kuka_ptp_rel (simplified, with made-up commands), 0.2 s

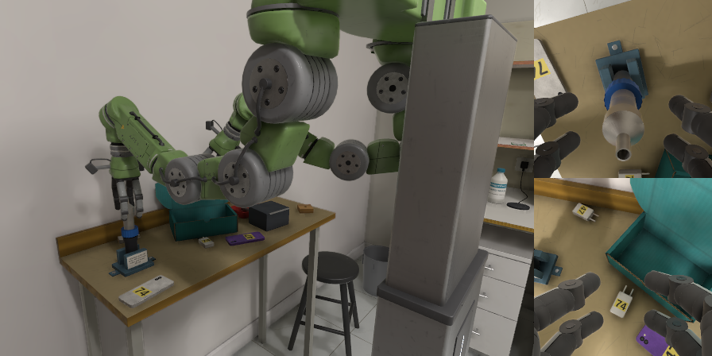R joints -24 -30 96 55 28 -105 131, 554 -14 244, 55 15 -82, 26 -97 0, 35, tips 18 -26 147, 18 25 147, -18 26 147, -18 -25 146. L joints 3 24 42 53 75 -165 -123, 605 226 174, 1 0 -100, 96 -27 0, 73, tips 18 45 147, 18 -44 147, -18 -45 147, -18 44 146. Torso joints 735. Base. Camera -245 622 492, 64 -73 -25, -75 -66 2

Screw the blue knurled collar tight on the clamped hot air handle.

R: GRIP(34.5)
L: PTP_REL {A1 0.03, A2 -1.10, A3 8.73, A4 -7.58, A5 0.13, A6 -0.11, A7 7.77}
L: GRIP(73.5)
